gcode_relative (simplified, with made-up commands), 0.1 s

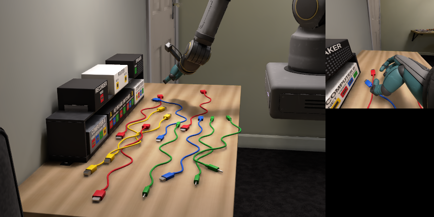R 489 -285 837, 70 -16 -69, -22 -98 0, 15, tips 14 20 91, 14 59 91, 6 36 62. Base. Camera 239 1168 1165, 17 -95 -28, -98 -18 -1

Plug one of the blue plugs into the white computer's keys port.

G91 G1 X-2.5 Y0.5 Z-2.5 A0.0 B0.0 C-3.5 S14.9
